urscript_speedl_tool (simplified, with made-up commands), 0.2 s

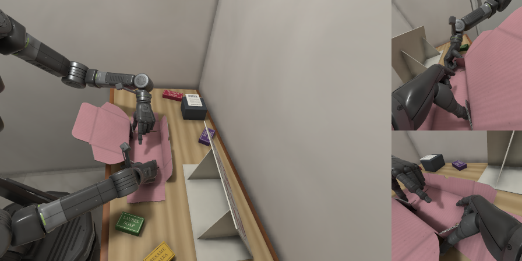R -90 689 539, -37 70 61, 90 10 43, 79, tips 22 -22 117, 22 101 126, 6 44 74, -10 41 66, -21 39 60. L -130 640 660, -14 95 -29, -43 21 88, 73, tips 14 14 122, 15 -104 124, 6 -44 74, -10 -41 66, -21 -39 60. Base. Camera 716, 12 65 75, 98 -19 0

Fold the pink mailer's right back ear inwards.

right: speedl(in_tool([0.000, 0.000, 0.000, 0.00, 0.00, 0.00]), a=5)
right: rq_move(84)
right: set_thumb([0.000, 0.000, 0.000])
right: set_index([0.000, 0.000, 0.000])
right: set_middle([0.000, 0.000, 0.000])
right: set_ring([0.000, 0.000, 0.000])
right: set_little([0.000, 0.000, 0.000])
left: speedl(in_tool([-0.115, 0.022, -0.100, 0.18, -0.31, -0.10]), a=5)
left: rq_move(68)
left: set_thumb([0.000, 0.000, 0.000])
left: set_index([0.000, 0.000, 0.000])
left: set_middle([0.000, 0.000, 0.000])
left: set_ring([0.000, 0.000, 0.000])
left: set_little([0.000, 0.000, 0.000])
set_base([0.000, 0.000, 0.00])
